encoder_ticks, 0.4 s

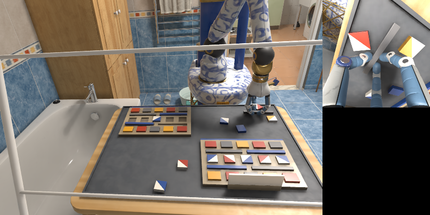R joints -56 20 -30 133 19 31 11, 346 160 27, 0 0 -100, 100 -1 0, 16, tips 0 -18 146, 13 8 146, -13 8 146. Torso joints 471. Base. Camera 1231 -101 593, -84 -14 -52, -12 99 -8
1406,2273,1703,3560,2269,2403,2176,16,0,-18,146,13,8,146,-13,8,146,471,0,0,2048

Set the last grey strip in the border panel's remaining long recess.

1379,2214,1617,3559,2221,2462,2326,1,0,-14,145,11,6,145,-10,6,145,471,0,0,2048
